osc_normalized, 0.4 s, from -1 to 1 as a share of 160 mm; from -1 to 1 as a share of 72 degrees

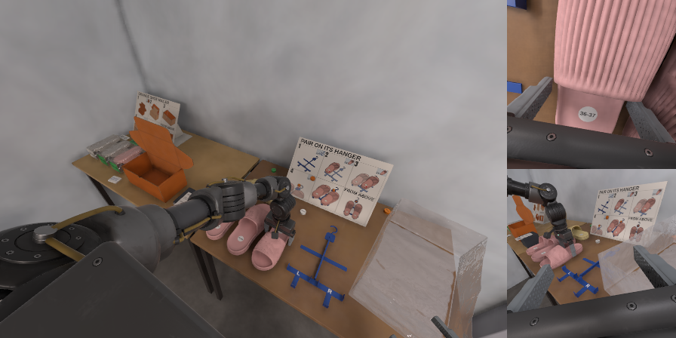R 420 -208 1035, 65 75 -12, 76 -65 5, 110. L 585 221 827, 0 0 -100, 1 100 0, 102. Base. Head 33 41. Camera 121 46 1633, 63 41 -66, 54 -84 0

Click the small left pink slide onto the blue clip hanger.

[0.000, 0.000, 0.000, 0.000, 0.000, 0.000, -1.00, -0.001, 0.002, -0.002, -0.006, -0.003, -0.001, -0.27, 0.000, 0.000, 0.000, 0.000, 0.000]
